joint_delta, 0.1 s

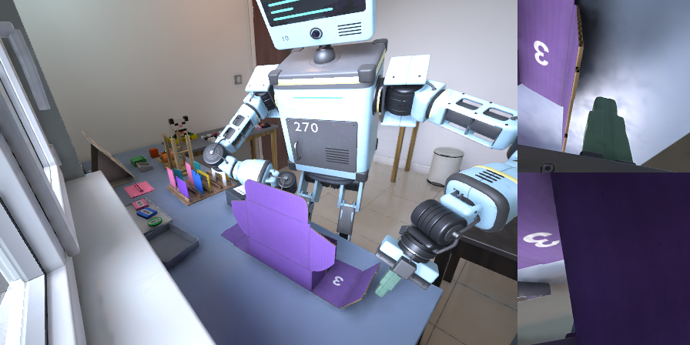R joints 70 23 -101 113 -10 -98 105, 440 -77 48, 83 -11 -55, 14 99 2, 2. L joints 80 64 -87 105 77 -45 36, 471 288 46, 25 -35 -90, 12 94 -33, 0. Torso joints 456. Base. Camera 944 279 552, -76 -51 -41, -53 85 -7

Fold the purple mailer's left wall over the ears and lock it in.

R490491482473469501516498 L485456492443643534366500 B500500499
